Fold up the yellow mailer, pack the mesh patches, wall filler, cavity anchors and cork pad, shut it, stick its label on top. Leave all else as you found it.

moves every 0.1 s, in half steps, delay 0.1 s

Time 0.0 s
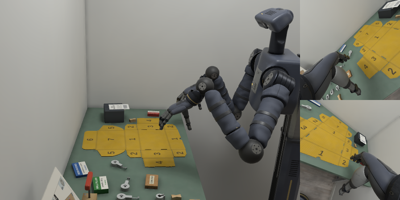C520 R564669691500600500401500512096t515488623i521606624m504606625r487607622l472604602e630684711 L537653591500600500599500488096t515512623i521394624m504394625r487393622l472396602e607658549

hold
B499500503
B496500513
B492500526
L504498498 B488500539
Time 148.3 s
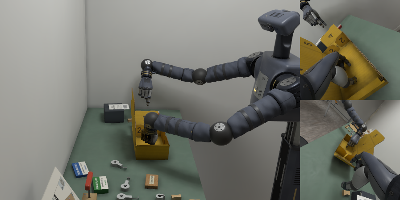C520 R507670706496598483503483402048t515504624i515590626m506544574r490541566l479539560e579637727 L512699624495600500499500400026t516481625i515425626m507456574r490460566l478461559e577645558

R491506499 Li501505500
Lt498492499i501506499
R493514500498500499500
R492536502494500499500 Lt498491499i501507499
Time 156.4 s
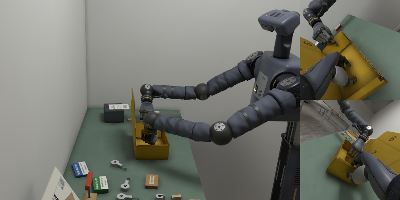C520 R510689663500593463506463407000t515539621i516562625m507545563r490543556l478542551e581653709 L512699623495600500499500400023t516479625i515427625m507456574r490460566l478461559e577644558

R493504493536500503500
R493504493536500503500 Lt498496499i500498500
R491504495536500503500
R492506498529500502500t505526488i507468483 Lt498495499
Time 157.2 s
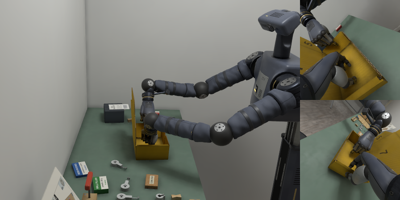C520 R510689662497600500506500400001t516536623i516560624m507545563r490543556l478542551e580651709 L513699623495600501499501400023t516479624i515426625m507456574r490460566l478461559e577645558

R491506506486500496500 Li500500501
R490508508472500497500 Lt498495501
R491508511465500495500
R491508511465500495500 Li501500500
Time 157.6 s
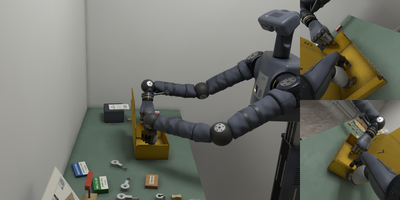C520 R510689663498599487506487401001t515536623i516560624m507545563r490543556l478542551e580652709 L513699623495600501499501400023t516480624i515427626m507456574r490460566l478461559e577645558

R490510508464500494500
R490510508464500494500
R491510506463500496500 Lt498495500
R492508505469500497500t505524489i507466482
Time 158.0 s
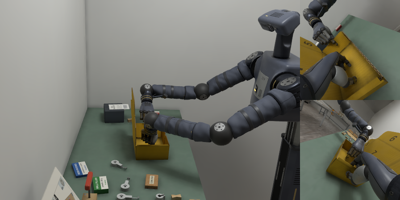C520 R510689663501592462506462408000t515539622i515561625m507545563r490543556l478542551e581653709 L512699624495600500499500400023t516480625i515427625m507456574r490460566l478461559e577645558

R491506499492500498500 Lt498494500
R491504495519500500500
R493502493531500503500t505522490i507465480
R493504493534500502500
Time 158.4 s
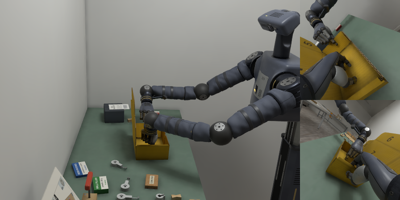C520 R510689663500593463506463407000t515539621i516562625m507545563r490543556l478542551e581653708 L512699624495600500499500400023t516480625i515427625m507456574r490460566l478461559e577645558

R493504493534500502500
R491504495536500503500t505524489i507467482 Lt498493499
R493506496536500503500e494488506
R493506496531500503500 Li500501500
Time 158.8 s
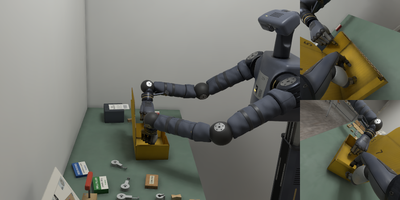C520 R510689663498599488507488401001t516536622i516559624m507545563r490543556l478542551e581653709 L512699623495600500499500400023t516479625i515427625m507456574r490460566l478461559e577645558

R493506500521500501500t505527488i507469484
R492506502
hold
Rt505529486i506471484
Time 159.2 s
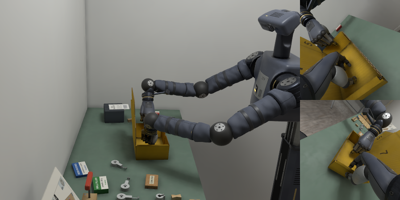C520 R510689662497600500507500400001t516535623i516558624m507545563r490543556l478542551e579651709 L512699623495600501499501400023t516479624i515427625m507456574r490460566l478461559e577645558

R492508505t504527488i505473486r500500499 Li500502500
R492514505t504523490i505476488 Lt498493500
R492522505t504521492i504479490
R492528505t503519493i503480491
R492534505t503517493i503482492 Li501503500
R492540505t503516494i503483493
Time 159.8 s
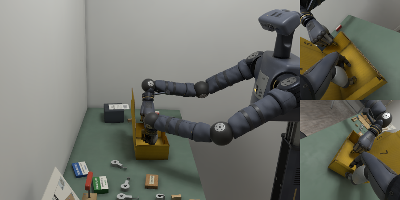C520 R510689662496600500507500400001t516535623i516558624m507545563r490543556l478542551e579651709 L513699623495600501499501400023t515479624i514427625m507456574r490460566l478461559e577645558

R492546505t501517494i503484494
R492552505i502486495
R492554505t501516495 Lt500493500
R492554505
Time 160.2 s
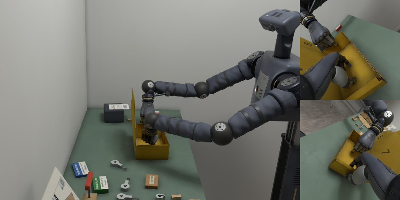C520 R510691662495600500507500400001t516535623i516556623m507545562r490543556l478542551e580651708 L513699623494600501499501400023t515479624i515427625m507456574r490460566l478461559e577645558

R492558505i502489496
R493558507 Lt501493500i501503500
hold
Lt502494500
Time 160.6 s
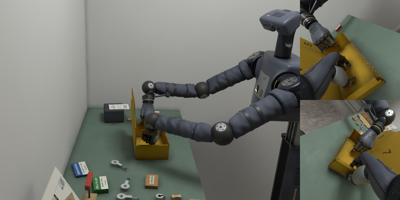C520 R510692662494600500507501400001t516533624i517553622m507546560r490543556l478542551e580651708 L513699623494600501499501400022t513479624i515427625m507456574r490460566l478461559e577645558

hold
Lt503494500
R492562509t502520493i502490496 Li501502500
R492570509
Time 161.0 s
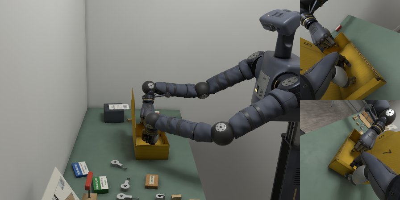C520 R510692662494600501507501400001t516533624i517552622m507546560r490543556l478542551e580651708 L513699623494600501499501400022t513479624i515428625m507456574r490460566l478461559e577645558

R494570510 Lt504494500
hold
hold
Lt505495500
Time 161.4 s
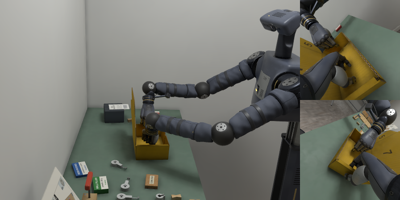C520 R510692661493600501507502400001t516531624i518550621m507545559r490543556l478542551e580652708 L513699623494600501499501400022t513478624i515428626m507456574r490460566l478461559e577645558

Rt501520493i500495498
Rt501516495i500499500
Rt500513497i499502501
Rt500511497i499503501
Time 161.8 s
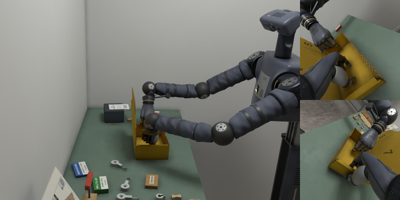C520 R510693661493600501507502400002t516531624i518550621m507545559r490543556l478542551e580652708 L513699623494600501499501400022t513478624i515428626m507456574r490460566l478461559e577645558

Rt500510498i499504502 Lt505495500
Rt500509498i499504502
Rt500509498i499503501
Rt501509498i500502500r500500501
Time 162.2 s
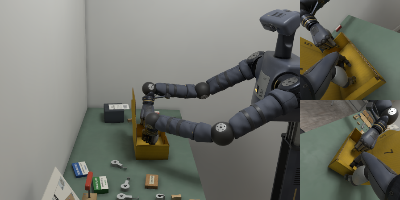C520 R510693661493600501507502400006t515529624i517554623m507545558r490543556l478542551e580652707 L513699623494600501499501400022t514478624i515427626m507456574r490460566l478461559e577645558

Rt501508498i500502500m499500506
Rm499500507l501499501 Lt505496500
R485512502499500497500t500508498r500500501 L486512503499500497500i500503499
Rm500500508
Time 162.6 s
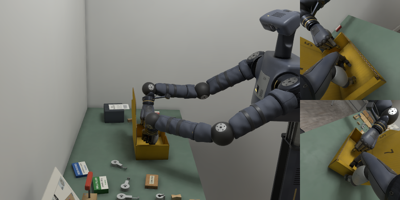C520 R510693661493600501507502400007t515528624i516557623m507545557r490543557l478542552e580652707 L513699623494600501499501400022t514478624i515427626m507456574r490460566l478461559e577645558

Rr500499501l500500501
Lt499499500i500499500
L499512497t497500500i500498501
Lt498501500
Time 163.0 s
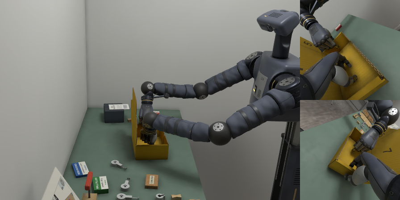C520 R508693661493600502507503400006t516530624i516557624m507545561r490542558l478541553e580652708 L512699624495600500499500400018t519476624i515430625m507456574r490460566l478461559e576644559

R504536505496500495500 Lt497502500
R513562510495500490500 Lt496502500i499498500
R515572514i500501501m500499506 Lt495503500
R515572518499500490500 L495512501
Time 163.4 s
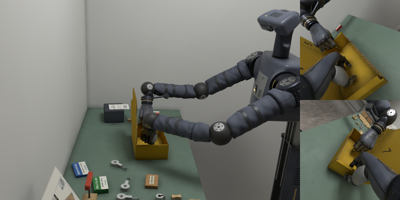C520 R508693661493600499507500400008t515528624i516557623m506545559r490542558l478541553e580652707 L512699623495600501499501400019t517476624i515428625m507456574r490460566l478461559e577644559

Lt497505501
hold
Lt498505501
R514566520m500502507r500500501 L493506503t498505500
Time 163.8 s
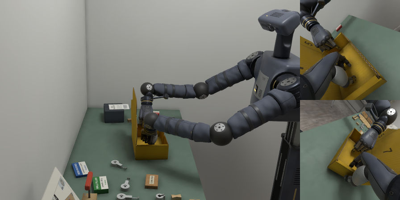C520 R508694660494600500508500400010t515527624i516558624m506544557r490542558l478541553e579651707 L512699623495600501499501400020t515477624i515427625m507456574r490460566l478461559e577645559

R514556520t500507499i499502500m500500509r500500502l500500502 L493484503t498505500
R512542519t501502500i499507501m500499514r500500504 L493454500t499505500
R511530516t502499500i499509501m500499515r500499504l501498504 L493428500
R508516510t502498500m500499513l500499503 L496416500
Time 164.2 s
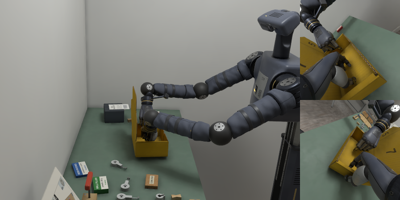C520 R509694662495600500508501400010t513527624i516561625m506544558r490542559l478541554e580652708 L512694624495600501499501400024t513480624i515427625m507456574r490460566l478461559e576643557

R500486504r500499504l500500503 L498410499t501501501
R501466503m500500503r500499504l500500502 L504408490502496501500e492462474
R502452504r500499504 L513416475504484500500t502502500e504470451
R504442509498504499500m500500503r500498503 L520430460506470501500
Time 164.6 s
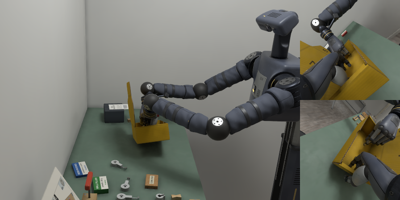C520 R510692662497600499508500400015t515526624i515568626m506543572r490543565l478540558e580652708 L512676625495600500499500400021t513478625i515427625m507456574r490460566l478461559e574636554

R509442520497514498500m500500502r500497503l501500501 L522452453506464501500t502506500
R514450530495526497500r500497503 L524468449507462500500t501510500
R524456522490530496500r500498501l501499501 L528480461509462501500t500504500
R528466519492534498500t500501500r500499498 L527484467509462501500t500499500
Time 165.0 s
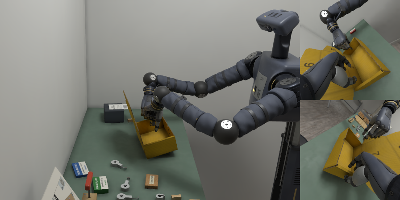C520 R512679664497600499499499400016t515525624i515568626m506543575r490540569l479540559e581651713 L516665616494600502523504403024t515481625i515427625m507456574r490460566l478461559e579634540

R529474518492534498500r500500498 L526486465509462501500
R528476515492534498500r500500498 L526486465507462500500
R528476515494534499500r500500498 L526486465506464501500
R529476518494532499500r500500498 L526486465506464501500
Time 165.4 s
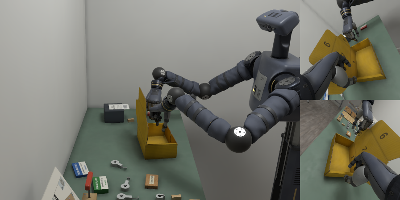C520 R518673667498600494475494403015t515526624i515568626m506543575r490540568l479539560e589657721 L522661609492600506549509414023t516480625i515427625m507456574r490460566l478461559e588635528

R527478517494530499500 L525486466504466500500
R522482514496526500500 L522488471505470499500
R512490507498516499500 L512494484503482499500
L503500495
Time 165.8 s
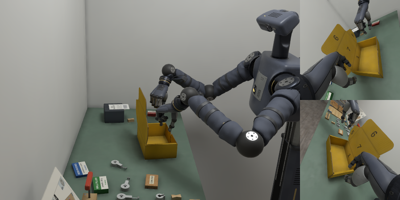C520 R524668670496600491454490412015t515526624i515568626m506543575r490540566l479539560e596660726 L527658602489599508569513429023t516480625i515427625m507456574r490460566l478461559e595635520

R500502500
hold
hold
Lt499504500i501495501m499501505r500500502
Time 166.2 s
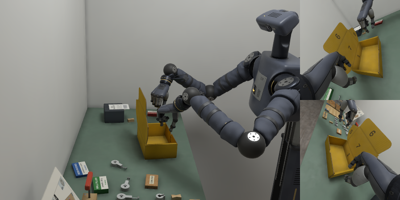C520 R524667671497600491452490413015t515526624i515568626m506543575r490540566l479539560e597661727 L527658601490599508571513431023t516480625i515427625m507456574r490460566l478461559e596635519

Lt499514501i500483501m499497522r500501515l501503507
Lt499525500i502477500m497474543r498490540l501498529
Lt500526499i505476499m498450544r496456553l497472547
Lt501520497i506485498m498442527r496441539l492443538
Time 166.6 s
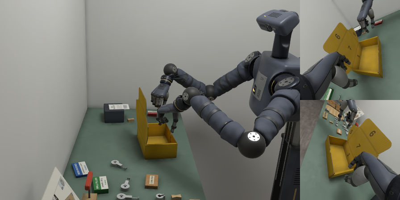C520 R524667671497600491452490413015t515526624i515568626m506543575r490540566l479539560e597661727 L527658601490599508571513431046t515493626i515412627m505453598r490461584l480464569e596635519

R500500500 Li504490498m501467508r499447515l492443516
Lt500504499m501482500r502474501l495460495
Lr501487498l500485494
Ll501493496
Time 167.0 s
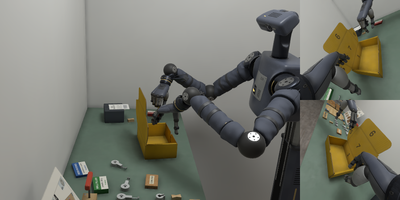C520 R524667671497600491452490413015t515526624i515568626m506543575r490540566l479539560e597661726 L527658601490599508571513431096t515512623i521394624m504399625r487400623l471403606e596635519

Rt500495501i500506501m500500504r500500501 Lm500498500r500496499
Rt500483502i500518502m499504522r500497513l501498506
Rt500471500i501530500m498526543r498514542l500502528 Lr500499500
Rt500468498i503529498m498549544r495549553l496527546
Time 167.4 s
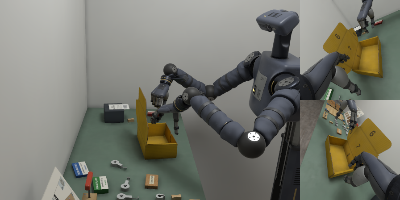C520 R524667671497600491452490413024t515520626i515575627m506543582r490538570l479538561e597661726 L527658601490599508571513431096t515512623i521394624m504394625r488394622l473398604e596635519

Rt500477497i503519497m499558527r498567539l492562536
Ri505509498m500533509r499553513l492558516
Ri503503499m500519500r502521500l497535498
Rr501508498l500513495
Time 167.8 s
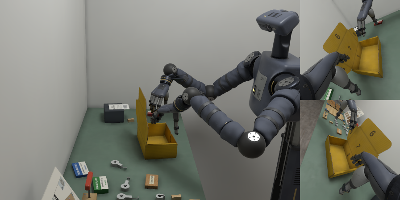C520 R524667671497600491452490413096t515488623i519605625m504599626r487599623l472589608e597661726 L527658601490599508571513431096t515512623i521394624m504394625r487393622l472398604e596635519

R503500495500502500500 L503500499500498500500
R514502481500506500500 L512496500499496497500
R530504462503512499500 L523494500498492496500
R544504443507518497500 L538490500496486495500
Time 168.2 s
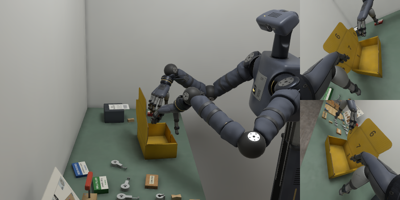C520 R525668669497600491450490414096t515488623i521603625m504606626r488606621l472602603e597661726 L528658601490599507572512432096t515512623i521394624m504394625r487393622l472398604e596635519

R554506430507522497500 L548488501495484492500
R558506425505524496500 L553486502496482491500
R559508423505524496500 L553486502496482491500
R556506424505522496500 L548488501495482492500
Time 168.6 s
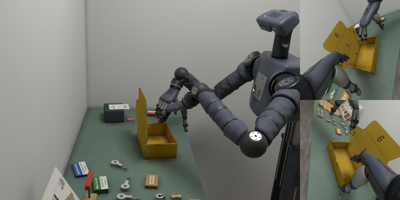C520 R536669655498600496437495422096t515488623i521602625m504606626r488606621l472602603e599666721 L538655601494600504580507440096t515512623i521394624m504394625r487393622l472398604e597634518

R552506431505520496500 L542490500495484492500
R540504447504516498500 L532492501497488493500
R527504463503512499500 L522494502498492496500
R513502482
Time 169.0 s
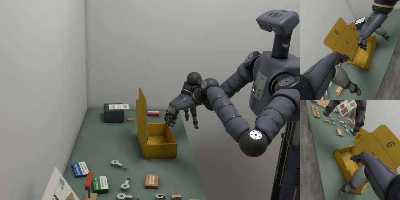C520 R546670641500600499426499433096t515488623i521602625m504606626r488606621l472602603e599670711 L547653601499600501587501450096t515512623i521394624m504394625r487393622l472398604e596633518

L503500502
hold
hold
hold
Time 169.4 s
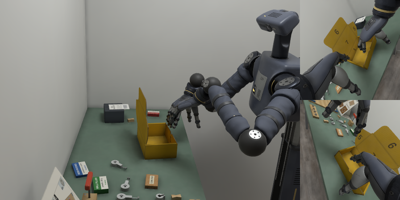C520 R548670639500600500424500435096t515488623i521602625m504606626r488606621l472602603e599671709 L548653601500600500587500451096t515512623i521394624m504394625r487393622l472398604e596632518

hold
R503498499
R505496499 L500498500
R507496500
R505498499 L503498499
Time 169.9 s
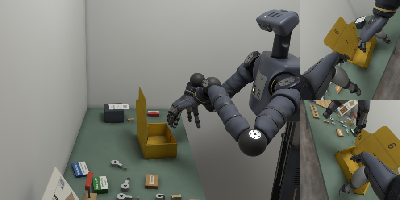C520 R549670639500600500424499435096t515488623i521602625m504606626r488606621l472602603e599671709 L548653601500600500587500451096t515512623i521394624m504394625r487393622l472398604e596632518

hold
L500500500
hold
B500500499
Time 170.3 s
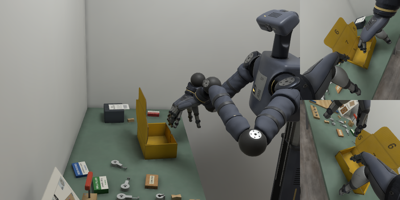C520 R549670638500600500424500434096t515488623i521602625m504606626r488606621l472602603e599671709 L549653601500600500587500451096t515512623i521394624m504394625r487393622l472398604e596632518

B500500490
B500500473
R500500504 L501500503 B500500455
B500500442
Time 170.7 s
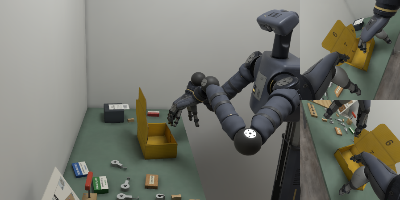C520 R550670644500600500421500438096t515488623i521602625m504606626r488606621l472602603e601671711 L547653606500600500585500447096t515512623i521394624m504394625r487393622l472398604e592632520

L500500507498502499500 B500500435
R501500503500502500500 B500500433
L500498500500500500500 B500500437
B500500446
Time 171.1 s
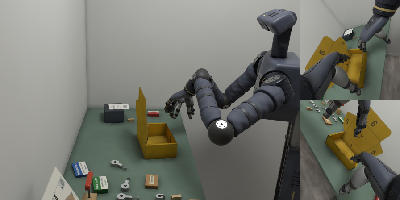C520 R554670666500600500411500455096t515488623i521602625m504606626r488606621l472602603e617671721 L544653630500600500572499431096t515512623i521394624m504394625r487393622l472398604e572632536

B500500460
R499498497 L501500498 B500500477
L500500496 B503500493
R499500495501498498500 B515500501
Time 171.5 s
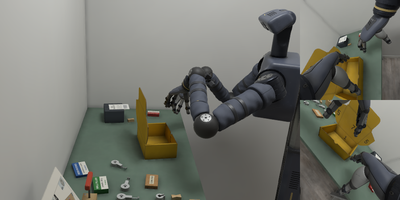C520 R558669678500600500406499465096t515488623i521602625m504606626r488606621l472602603e628671727 L545653643500600500565500424096t515512623i521394624m504394625r487393622l472398604e560632548

B528500502
B535500502
B529500501
R499500502 B515500500
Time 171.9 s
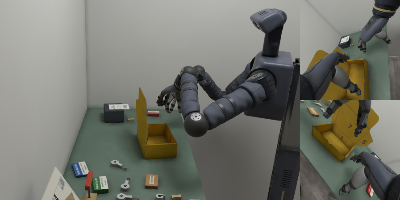C520 R546670681500600500407500464096t515488623i521602625m504606626r488606621l472602603e619670730 L533653646500600500565500424096t515512623i521394624m504394625r487393622l472398604e551632551

B503500491
B499500475
R516494496 B499500456
R500500507 L500500507 B500500442
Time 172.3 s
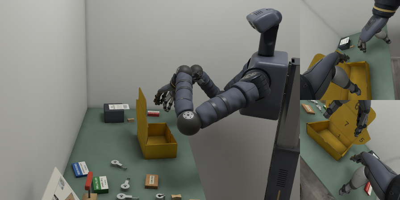C520 R548669685500600501405500468096t515488623i521602625m504606626r488606621l472602603e617670732 L533652651500600500562500421096t515512623i521394624m504394625r487393622l472398604e545632555

R490508513498502499500 B500500434
B501500432
R504498498 B501500435
B500500443
